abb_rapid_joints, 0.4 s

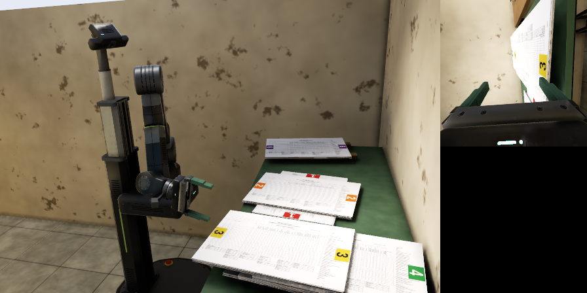R joints 68 42 114 -65 -68 -68, 405 -418 1001, 97 -15 -18, -18 3 -98, 110. Torso joints 433. Base. Camera 777 -1440 1562, -28 90 -33, 96 28 -6
MoveAbsJ [67.5,41.8,114.5,-64.8,-68.3,-68.1], vmax, fine, tool0;
g_MoveTo 110.0;
Set_torso [433.4];
Set_base [0.0,0.0,0.0];

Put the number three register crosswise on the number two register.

MoveAbsJ [70.2,46.0,111.1,-67.5,-71.2,-69.0], vmax, fine, tool0;
